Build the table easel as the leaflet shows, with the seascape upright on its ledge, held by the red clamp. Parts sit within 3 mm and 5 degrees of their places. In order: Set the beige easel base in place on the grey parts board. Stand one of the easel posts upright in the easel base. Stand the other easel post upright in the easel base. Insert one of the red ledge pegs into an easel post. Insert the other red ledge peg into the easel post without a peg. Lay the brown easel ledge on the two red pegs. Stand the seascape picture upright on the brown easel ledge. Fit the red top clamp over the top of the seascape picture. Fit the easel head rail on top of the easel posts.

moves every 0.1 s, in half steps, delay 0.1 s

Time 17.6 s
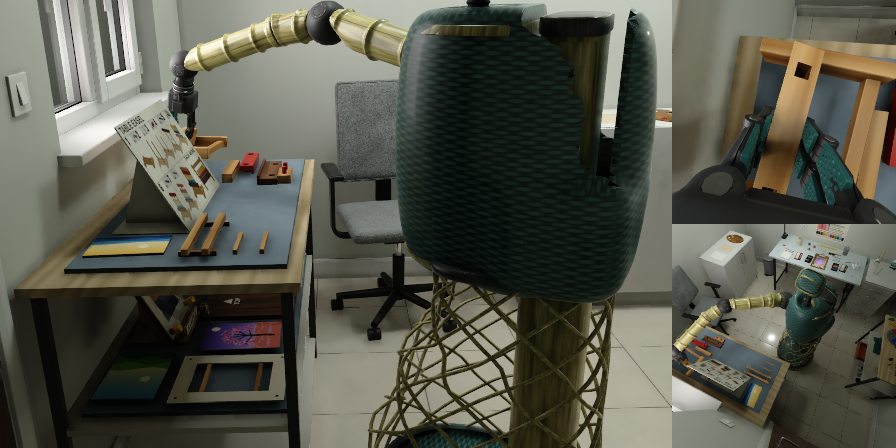C519 R380599787482595526594524478036e499518726

R568400543475566505500
R572402529475572505500
R574414508476572503500
R576424491478574500500
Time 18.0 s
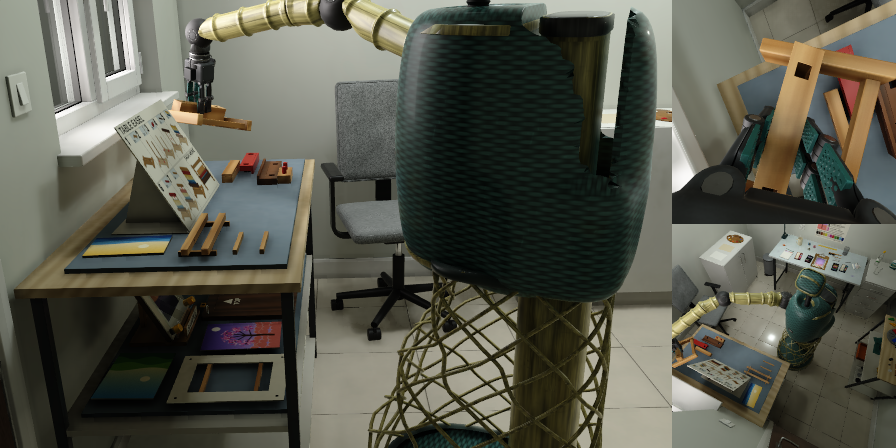C519 R395579793488598515569519430036e509507730

R576436469478576497500e556436513
R574448446479576496500e562432512
R576462426481574492500
R575472406482574491500
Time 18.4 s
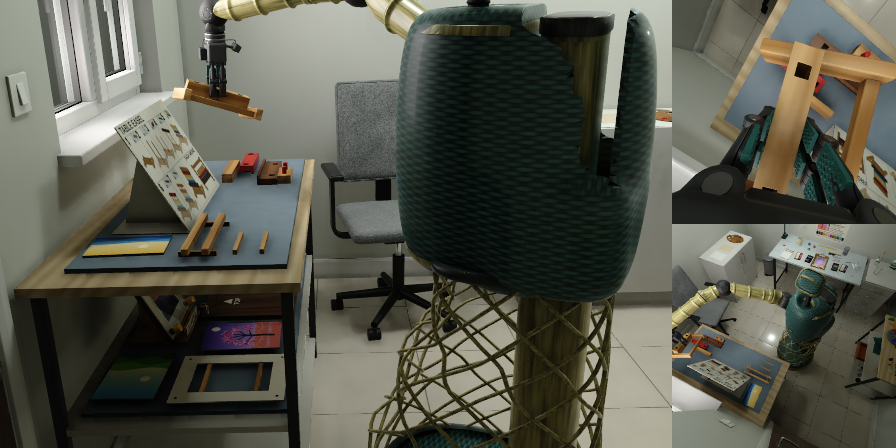C519 R411569783496600505519505402036e523492732

R569484392485570490500
R565494385485564490500
R562500382486560488500e544442484
R559504383487558487500e538446479
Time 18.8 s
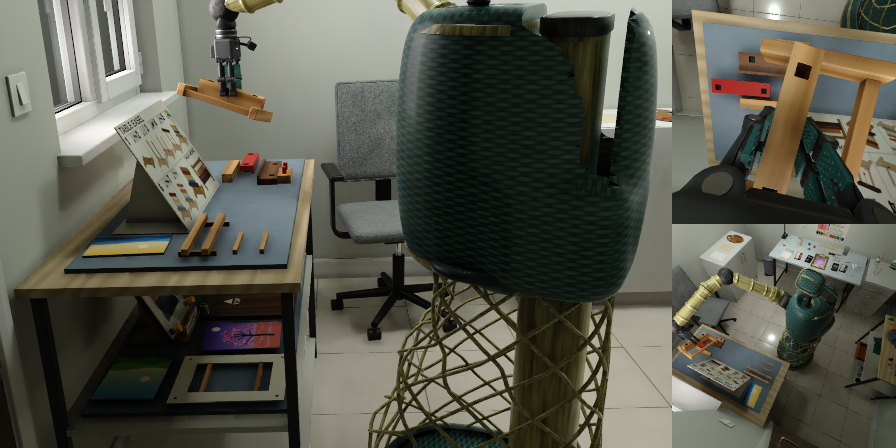C519 R425568759502600495470496405036e534476729

R557508382490558486500e529446471
R558512380491560484500e522446464
R556524384492564480500e508454462
R553542391491568477500
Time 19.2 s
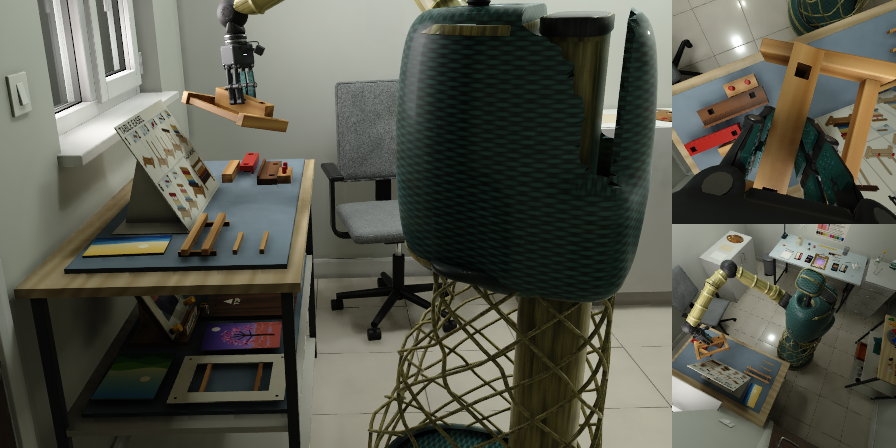C519 R437572734509599486430496429036e539465721

R546568406492570476500
R539588420495570475500
R531604439496568473500e443516477
R523610455498562474500e437534487
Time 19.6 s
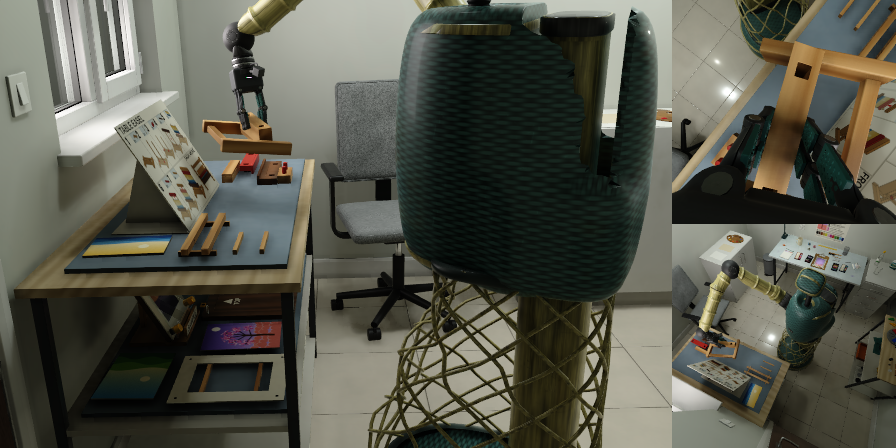C519 R445590716516595475404510474036e530463714

R512598474499546480500
R506578487499530487500
R504562493499516494500
R504550498
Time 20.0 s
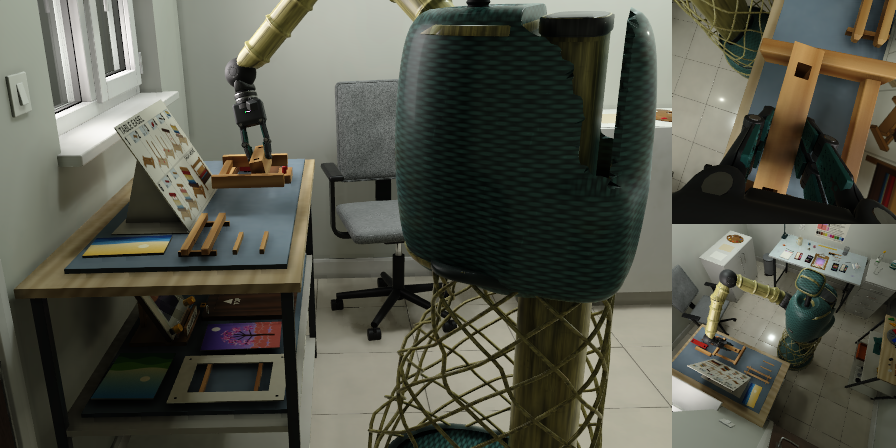C519 R447609712520593469402521499036e520471713

R501536498
R500520500
R501508498
hold
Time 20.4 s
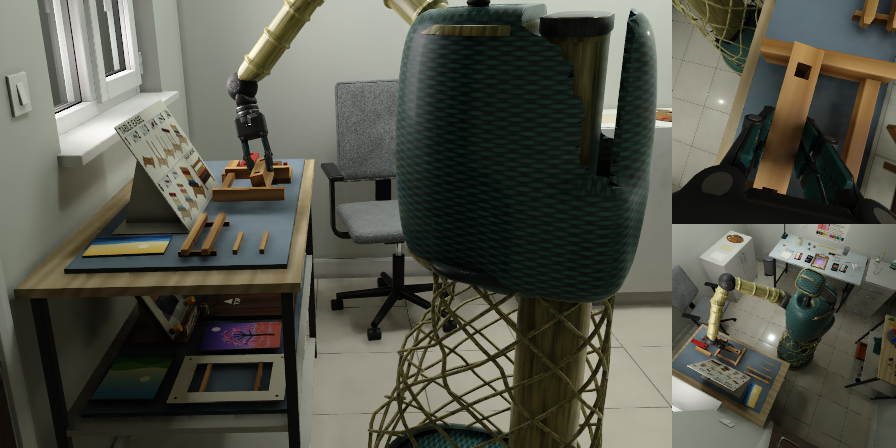C519 R447615712520593469402520499036e517474714

hold
hold
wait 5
R501508498
R501520498e493514507
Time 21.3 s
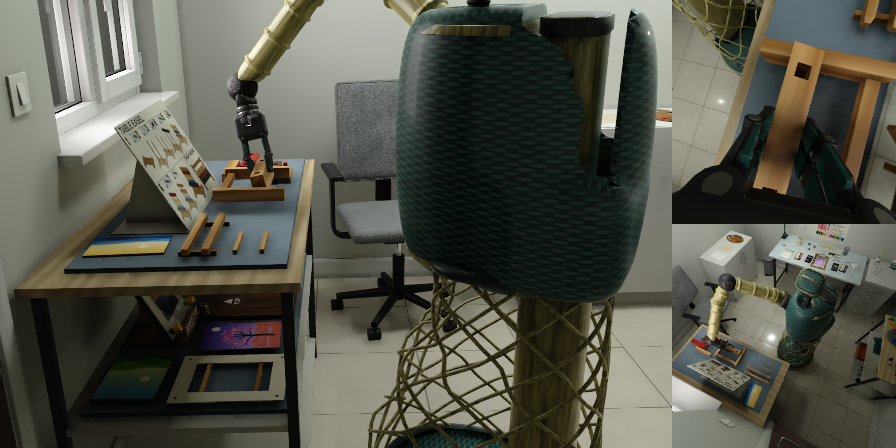C519 R447615712519593469402520499036e517475714

R500524500e492516509
R500520500e491514506
R501514498e492510504
R499510497e496508502
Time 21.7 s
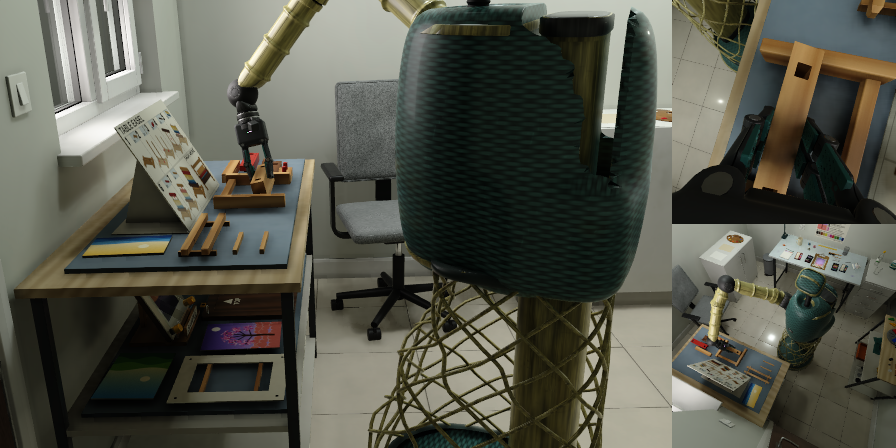C519 R447621712520593469402521499036e515478716

Re499504502
hold
hold
hold
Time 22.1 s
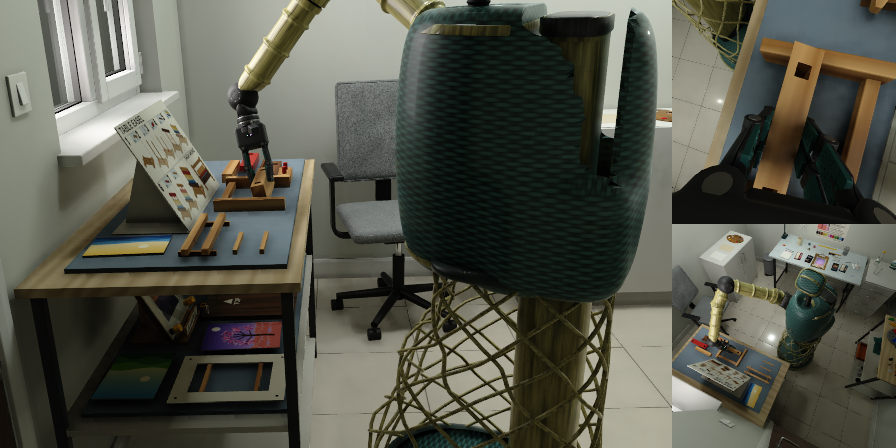C519 R447622712520593469402520499036e514478716

R500500500502500501518
hold
R501498498500500500500
hold
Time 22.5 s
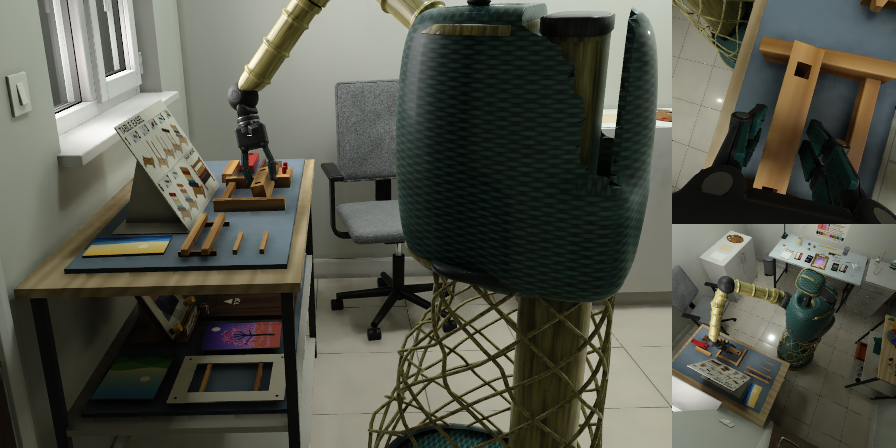C519 R447622712519593469402520499054e514478716

R498490503
R494474508
R492460509
R488450504
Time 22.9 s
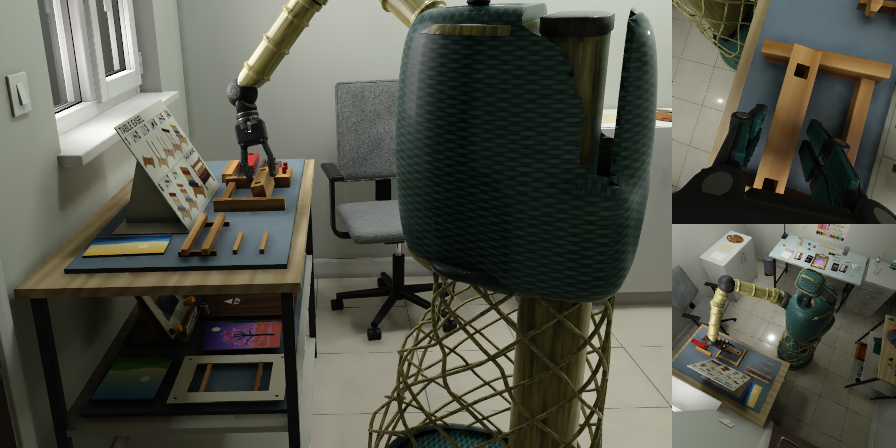C519 R446617714519593469402520499054e516476715

R484456477497500501496e512482493
R481474435492500504500e507486493
R480490400490502508495e499490487
R479494383490502508500e493492486
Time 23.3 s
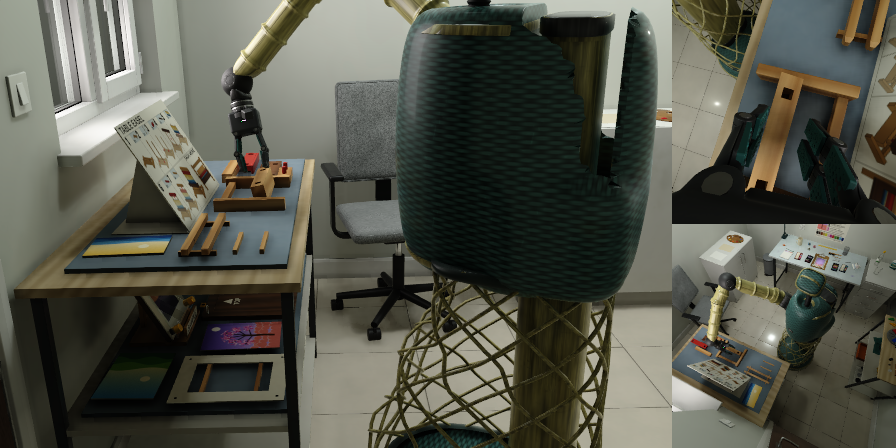C519 R442611702516592465401517499046e517472713

R479494376487500508496
R479496376487500508500
R478500377487502508496
R477500376486502510500
